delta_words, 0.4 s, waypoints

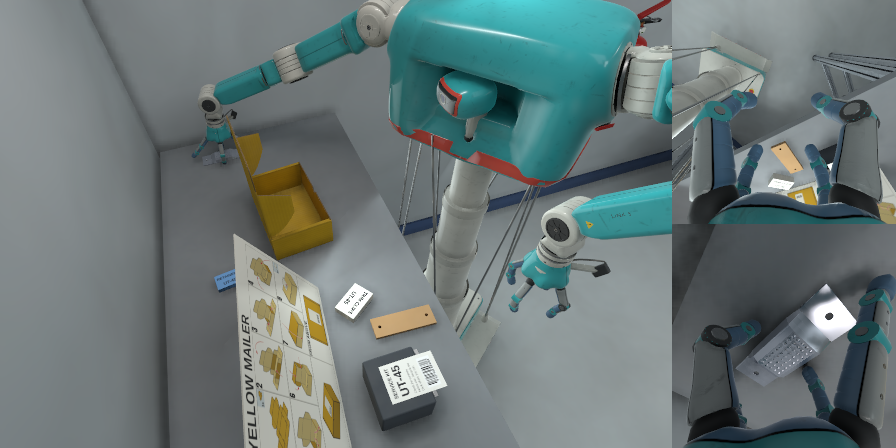R -442 877 1112, -9 100 2, 28 4 -96, 68, tips 0 -41 123, 95 0 110, 0 41 123, -95 0 110. L 350 733 431, -3 100 -5, 54 -3 -84, 79, tips 0 46 123, 46 0 123, 0 -46 123, -46 0 123. Base. Camera 891, -4 75 66, 100 6 0

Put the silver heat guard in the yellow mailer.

R down 1 away 1 tipaway 0 close 4t500503500i502500499m500497501r499500499 L left 1 close 1t500500500i500500500m500500500r500500500 B500500500
